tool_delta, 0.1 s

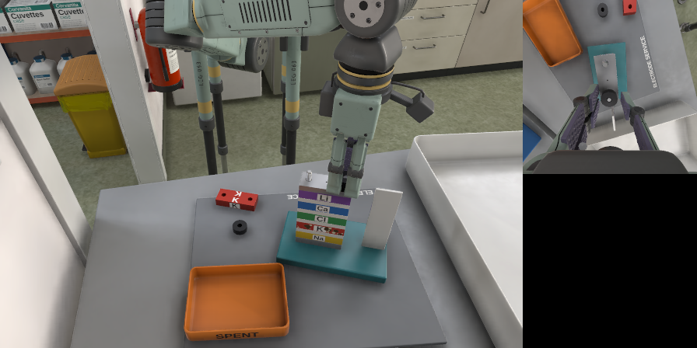R 118 374 413, 0 100 0, 34 0 94, 36. Base. Camera 559, -1 67 74, 100 2 0

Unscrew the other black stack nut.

R500500500500500500478 B500500500
